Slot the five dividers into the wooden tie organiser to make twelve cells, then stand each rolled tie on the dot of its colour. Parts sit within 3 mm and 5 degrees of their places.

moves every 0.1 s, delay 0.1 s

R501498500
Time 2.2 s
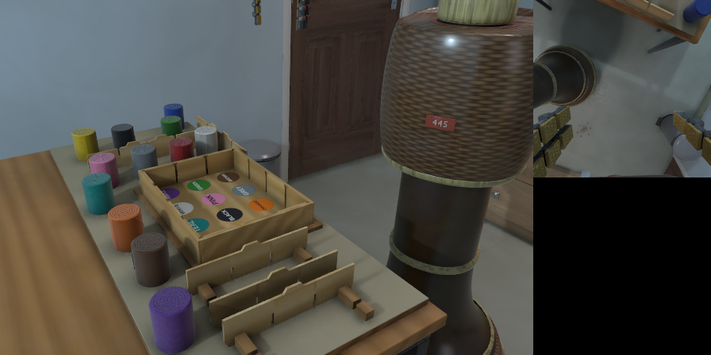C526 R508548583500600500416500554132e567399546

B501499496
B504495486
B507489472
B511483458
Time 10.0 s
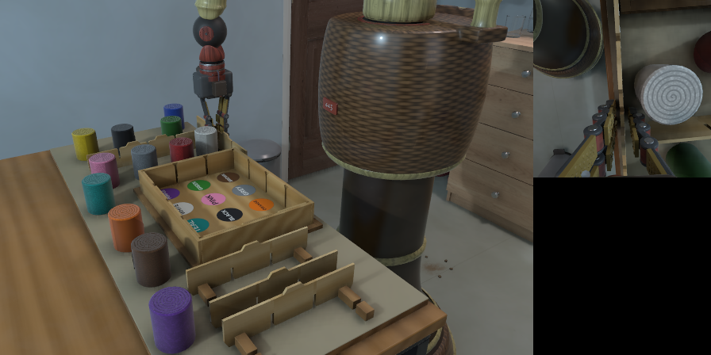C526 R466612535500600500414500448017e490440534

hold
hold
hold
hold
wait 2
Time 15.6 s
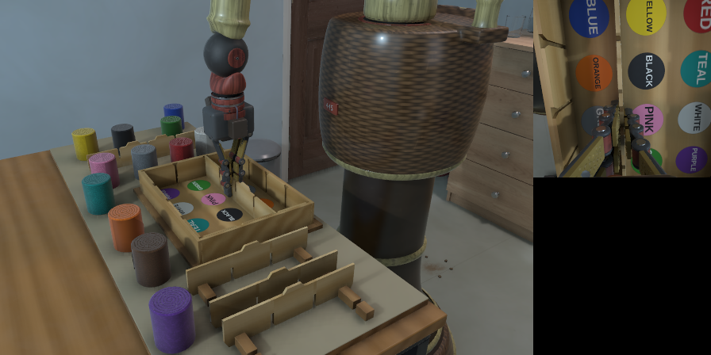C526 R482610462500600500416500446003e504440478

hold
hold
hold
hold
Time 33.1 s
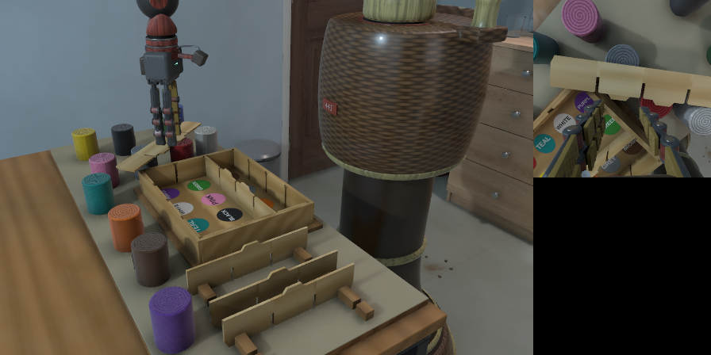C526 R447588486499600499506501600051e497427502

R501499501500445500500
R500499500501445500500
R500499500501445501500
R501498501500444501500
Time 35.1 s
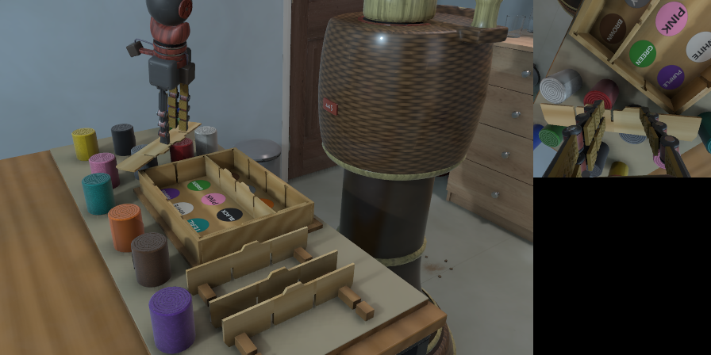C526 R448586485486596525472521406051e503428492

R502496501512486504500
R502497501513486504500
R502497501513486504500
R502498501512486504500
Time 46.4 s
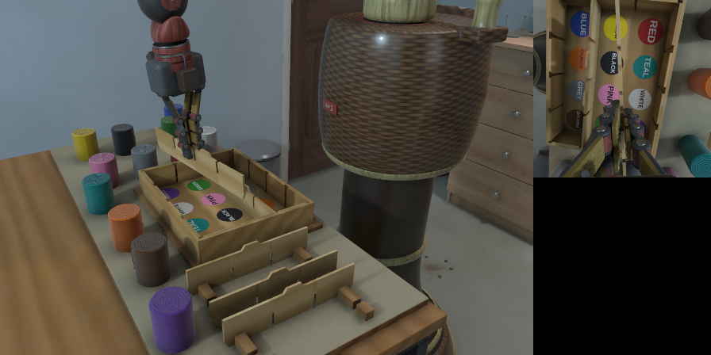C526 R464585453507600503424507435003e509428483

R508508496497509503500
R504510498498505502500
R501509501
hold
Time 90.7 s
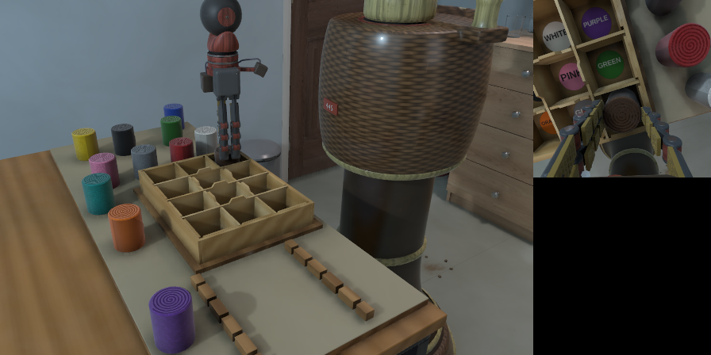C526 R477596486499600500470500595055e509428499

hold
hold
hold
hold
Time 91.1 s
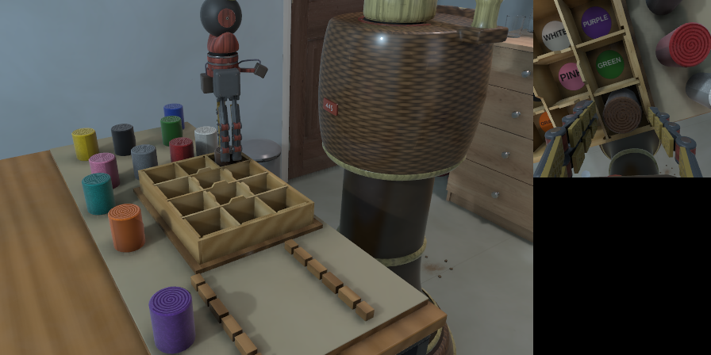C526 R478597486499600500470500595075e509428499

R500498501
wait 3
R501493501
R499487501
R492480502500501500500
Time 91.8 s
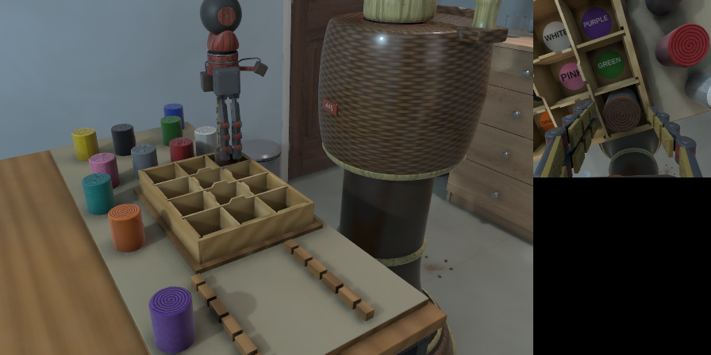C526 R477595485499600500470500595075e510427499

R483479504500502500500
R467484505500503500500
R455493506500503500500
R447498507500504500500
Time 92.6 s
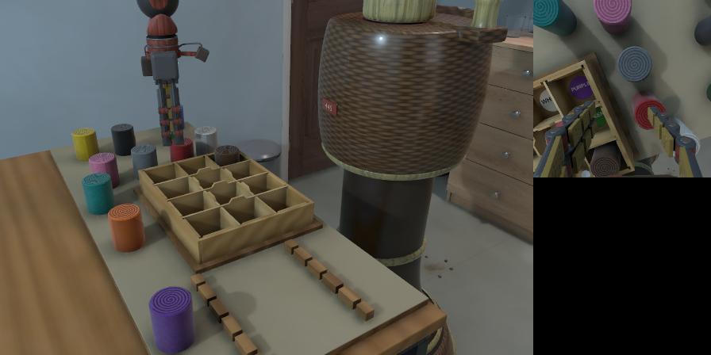C526 R444588489500600500478500598075e500430505

R461502506500503501500
R474505504500502501500
R486506502
R497504500500501501500
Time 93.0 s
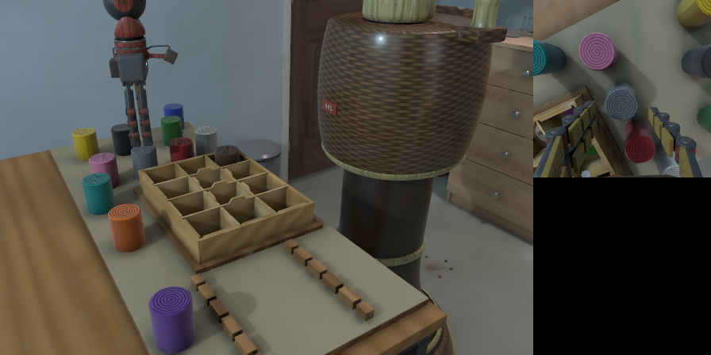C526 R430591490500600500482500598075e492437506

hold
hold
R501498500
hold
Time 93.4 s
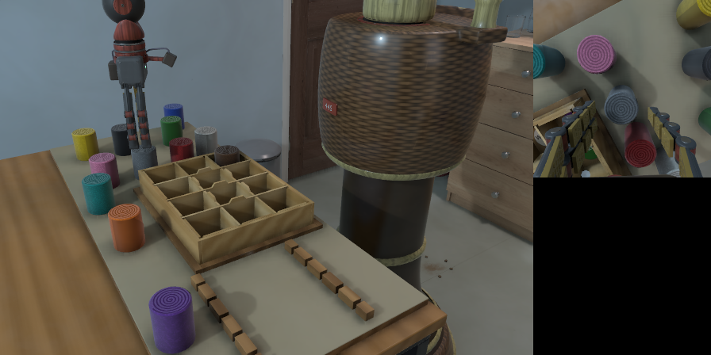C526 R429591490499600500483500599075e491438506

hold
R501499500
hold
hold
R501498500
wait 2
R501505500
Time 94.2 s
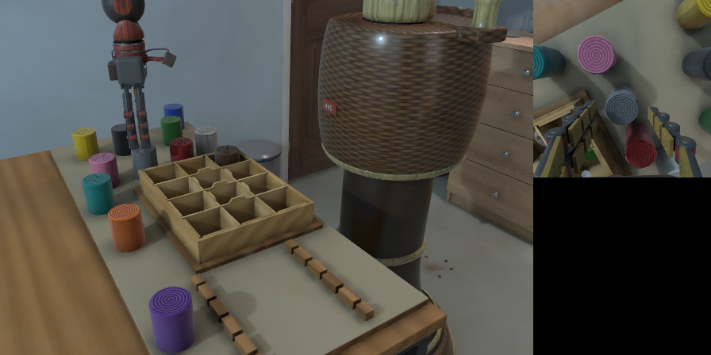C526 R429591490499600500483500599075e491438506

R501511500
R502514500
R501512500
R501507501
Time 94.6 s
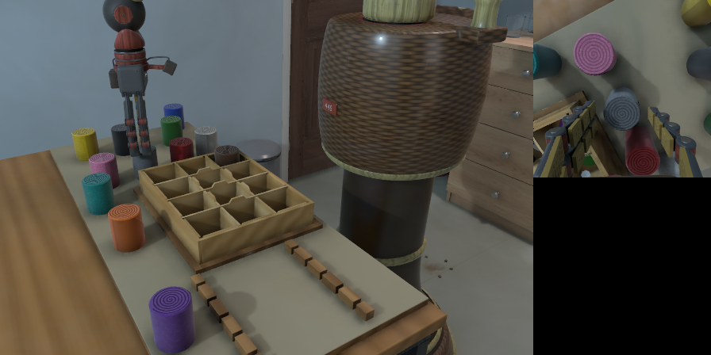C526 R429596490500600500483500599075e490441506

hold
hold
hold
hold
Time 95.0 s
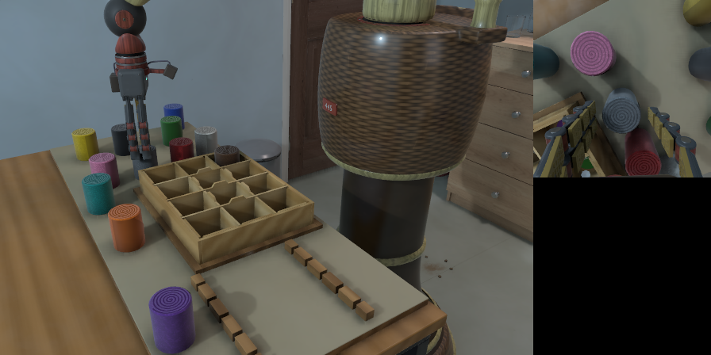C526 R429598490499600500483500599075e489443506

hold
R501498500500500500477
hold
hold
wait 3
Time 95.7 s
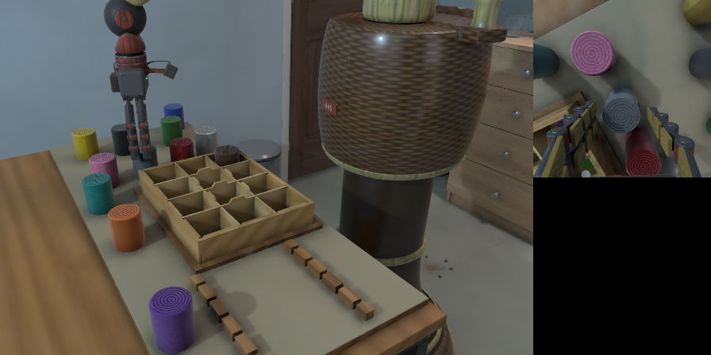C526 R429598490499600500483500599070e489443506

hold
hold
R501499500500500500495
hold
R501496500
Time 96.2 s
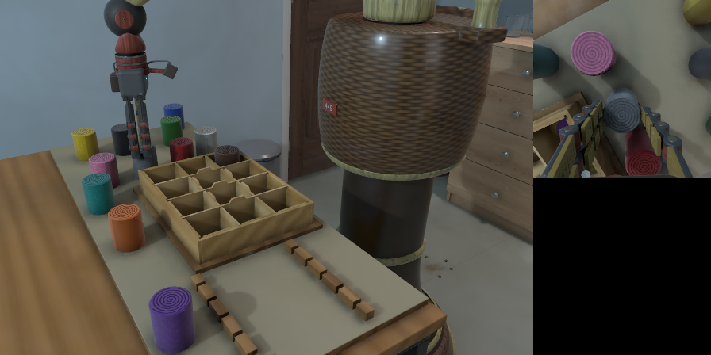C526 R429598490499600500483500599055e489443505

R501491500
R503482500
R506471499
R514463496500502500500
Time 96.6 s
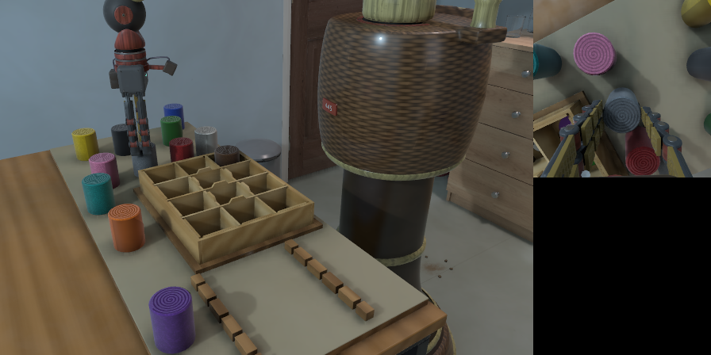C526 R429595490499600500483500599054e490440506

R525461491500503500500
R536467487500504500500
R543474485500505499500
R547482484500506499500
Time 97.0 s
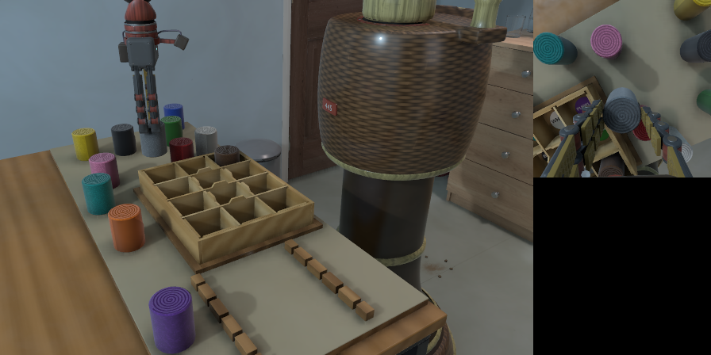C526 R438580487498600499487500599054e501426505

R548488483500507499500
R549493483500507499500
R549494482500506499500
R550496483500506499500
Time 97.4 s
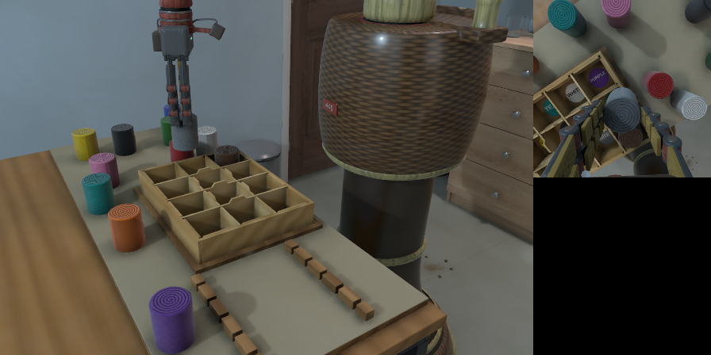C526 R458575480498600500496500600054e513417501

R549497483499506499500
R546500484499506499500
R540502486499505499500
R530504491500504499500
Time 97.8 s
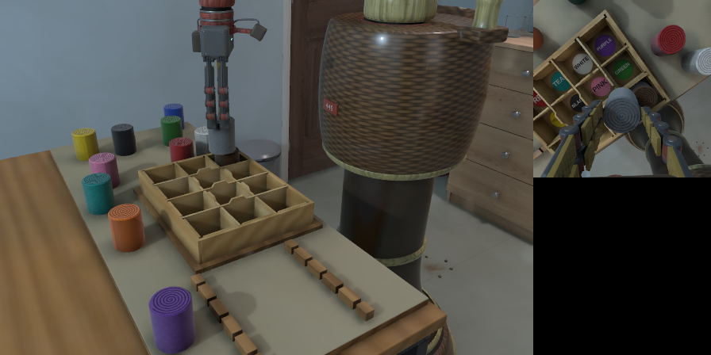C526 R479574473498600500505500600054e523412497

R518505495
R508504498
hold
hold
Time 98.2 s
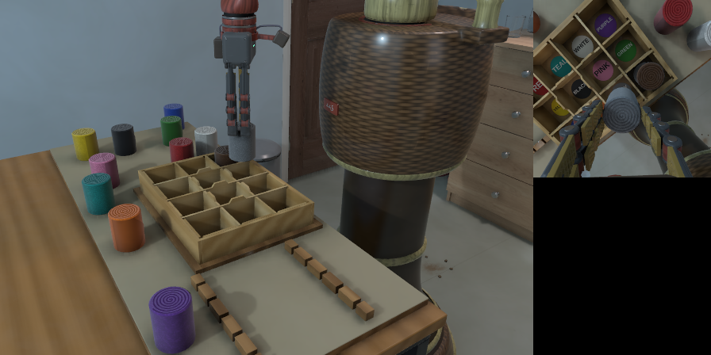C526 R488576470499600500508500600054e526412494

hold
hold
hold
hold
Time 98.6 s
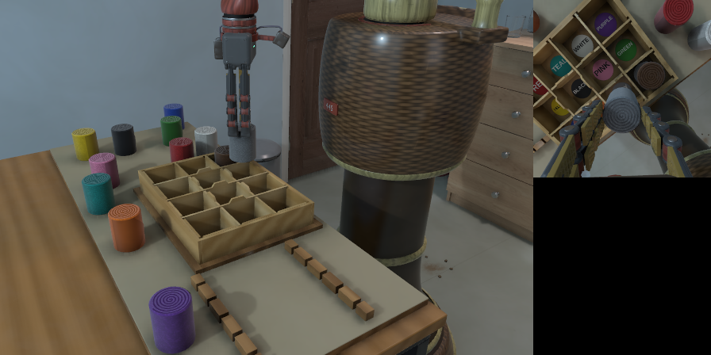C526 R488577470499600500508500600054e526412494

R501499502
hold
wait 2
R500503501
R500508501
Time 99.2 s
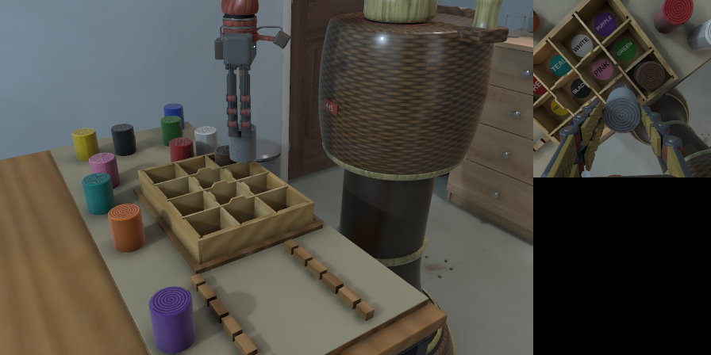C526 R488577470499600500508500600054e526412494

R500517502
R500524501
R501529501
R500529501
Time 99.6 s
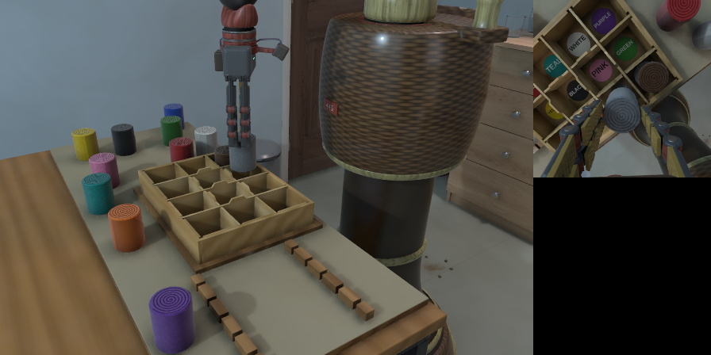C526 R488584470500600500508500600054e521418492

R501524502
R501517502
R501510501
R501505501
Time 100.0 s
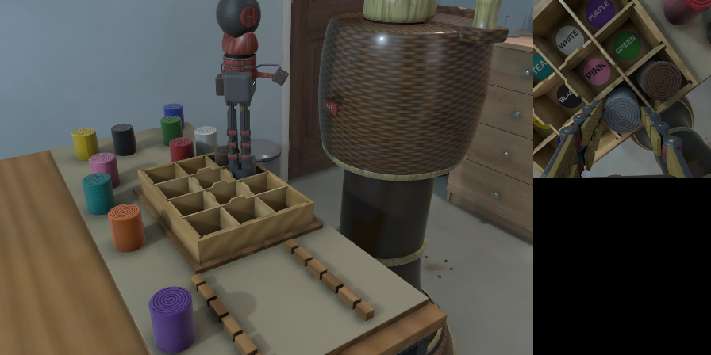C526 R487595470499600500508500600054e516426488

R501502501
hold
hold
R501500501500501500520
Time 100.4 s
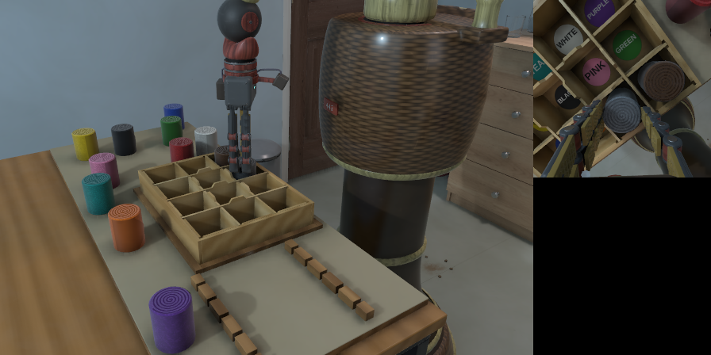C526 R487596470499600500508500600054e515427488

hold
R501500501500500500500
hold
hold
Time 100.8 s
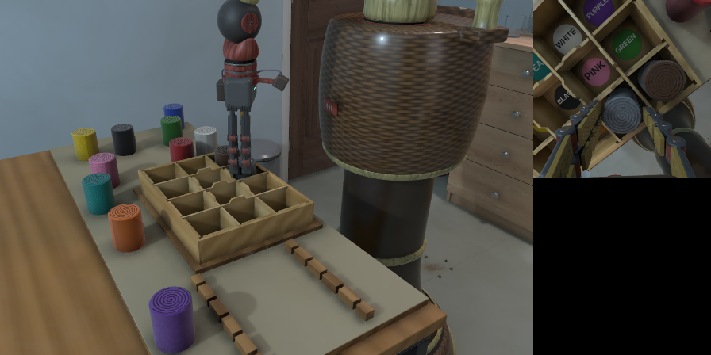C526 R488597470499600500509500600064e515428488

hold
hold
hold
hold
hold
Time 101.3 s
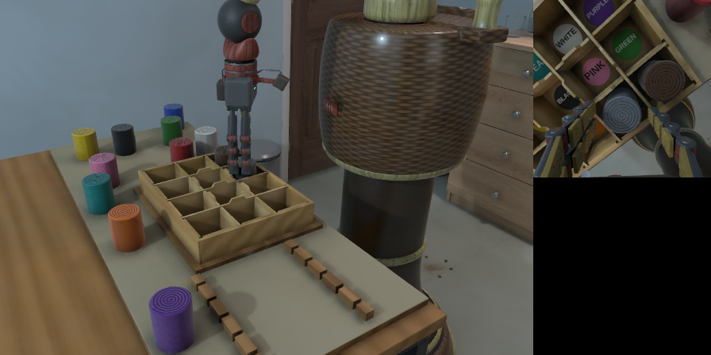C526 R488597470499600500509500600075e515428488

R499493500
R497486498
R488479489
R478476480
R466479469
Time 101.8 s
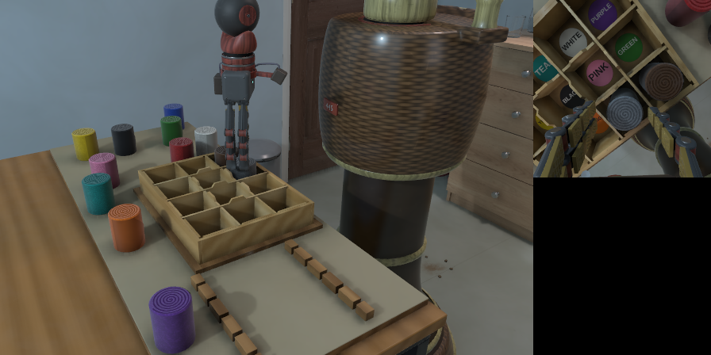C526 R486592468499600500509500600075e517425488

R461487464
R458494461
R458496461
R459498462
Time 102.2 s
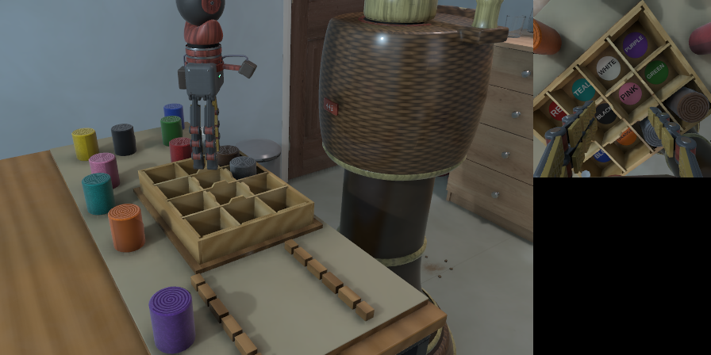C526 R470587453500600501509500600075e513426483

R459499462
R459500461
R459501462
R462504465
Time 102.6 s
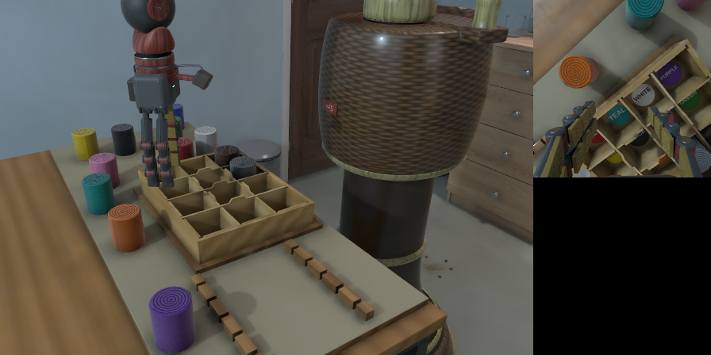C526 R453587436500600501509499600075e506436475

R468506470
R479507480
R489506490
R496503497
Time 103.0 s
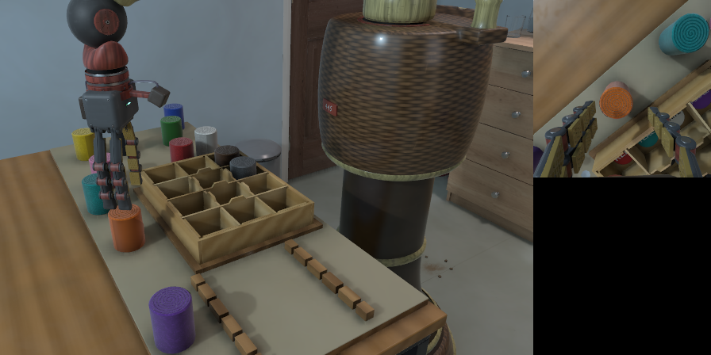C526 R439590422500600501509499600075e500447469

hold
hold
R501501501
R500505501
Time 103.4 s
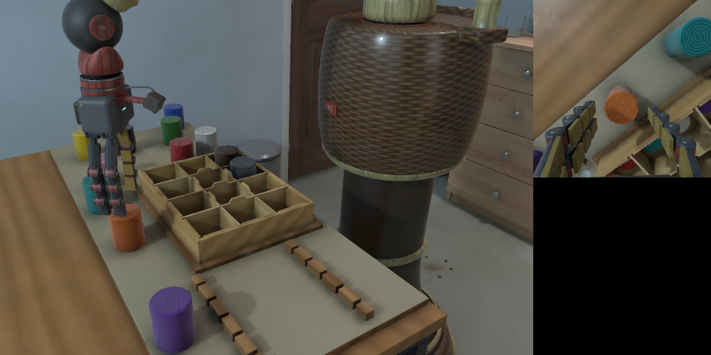C526 R438591421499600500509500600075e499449468

R500510501
R500513501
R501512502
R501507502
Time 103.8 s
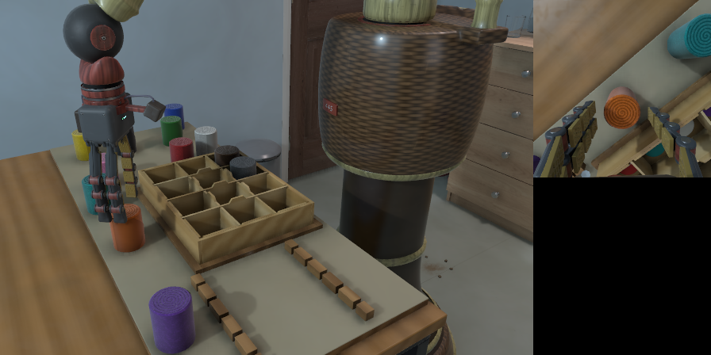C526 R438596421499600500509500600075e498452467

R500501501
hold
hold
hold
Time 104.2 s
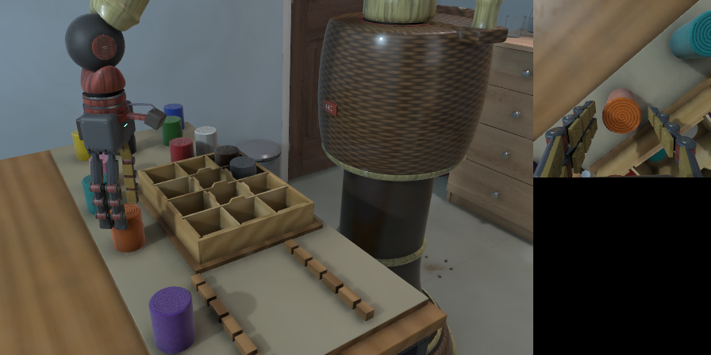C526 R438598421499600500509500600075e498454467

R501498502500500500476
hold
hold
hold
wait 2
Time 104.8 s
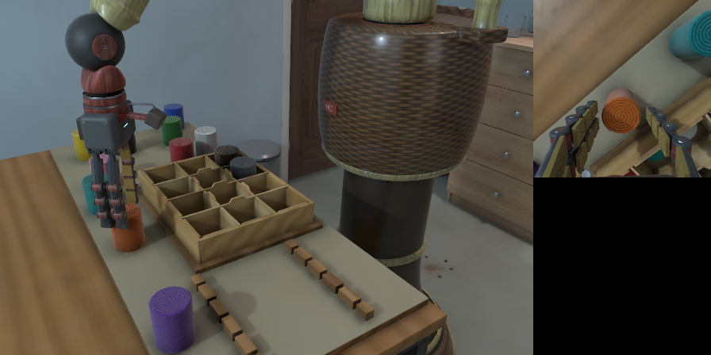C526 R438598421499600500509500600065e498454467

hold
hold
R501498501
R501493501499500500495
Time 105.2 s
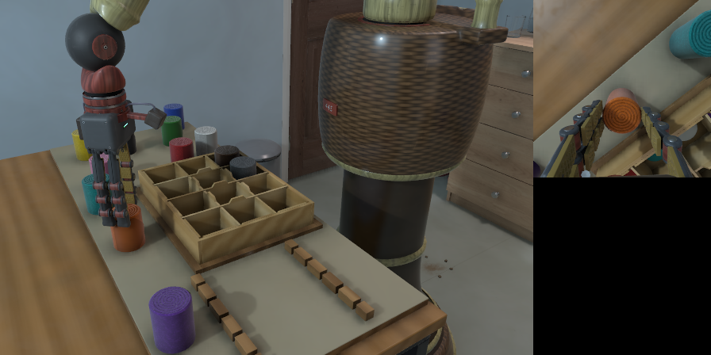C526 R438598421499600500509500600055e498454467

R502486502
R505473504
R511463507
R522460512
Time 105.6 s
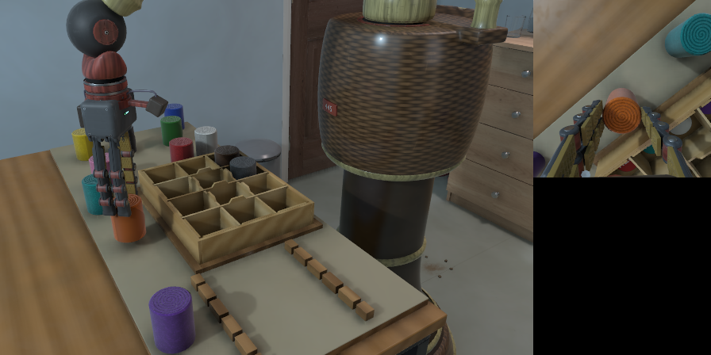C526 R439591422499600499509501600055e499449468

R533464518
R541472523
R545479525501500499500
R548487527
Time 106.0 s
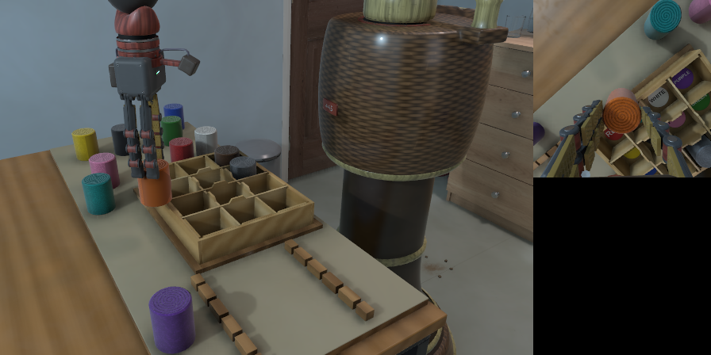C526 R453578430498600499509501600054e509432474

R548491527
R549494527
R549495527
R550497527
